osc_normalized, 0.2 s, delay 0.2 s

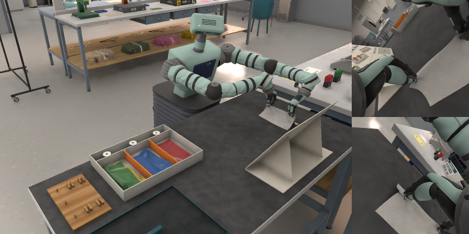R 520 161 69, 0 0 -100, 6 100 0, 0, tips 11 37 105, 18 44 106, 3 46 104. L 667 151 70, 0 0 -100, 6 100 0, 0, tips 13 -36 105, 18 -45 105, 3 -41 105. Base. Camera 1323 -1231 856, -66 56 -50, 65 76 0

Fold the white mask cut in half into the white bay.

[-0.009, -0.007, 0.073, 0.000, 0.000, 0.000, 1.00, 0.000, 0.000, 0.000, 0.000, 0.000, 0.000, 0.000, 0.000, 0.000, -0.010, -0.006, 0.074, 0.000, 0.000, 0.000, 1.00, 0.000, 0.000, 0.000, 0.000, 0.000, 0.000, 0.000, 0.000, 0.000, 0.000, 0.000, 0.000]
